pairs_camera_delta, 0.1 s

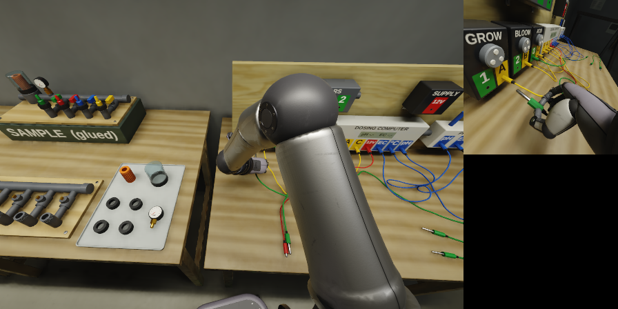R 84 38 680, -4 14 99, 100 7 3, 1, tips 15 31 90, 15 51 91, 5 38 53, -8 37 47. Base. Head -12 48. Camera 603, 0 -67 -74

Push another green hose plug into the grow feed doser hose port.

position x=-1 y=-6 z=+22 rotation rx=-5.1 ry=-0.1 rz=+0.3 grip=-1 thumb thumb_x=+3 thumb_y=+22 thumb_z=-16 index index_x=+5 index_y=-21 index_z=-16 middle middle_x=+0 middle_y=+0 middle_z=+0 ring ring_x=+0 ring_y=+0 ring_z=+0 | base forward=+0 left=+0 turn_left=+0.0
